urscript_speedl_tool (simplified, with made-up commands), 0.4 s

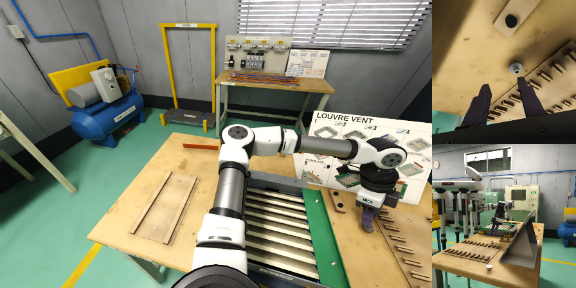R 470 472 226, 23 93 -28, 80 -2 60, 40. Base. Head 0 39. Camera 549, 0 63 78, 100 0 0

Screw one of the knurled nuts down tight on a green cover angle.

speedl(in_tool([0.022, 0.042, 0.053, -0.08, -0.35, -0.29]), a=5)
rq_move(162)
set_base([0.000, 0.000, 0.000])
set_head([0.00, 0.00])
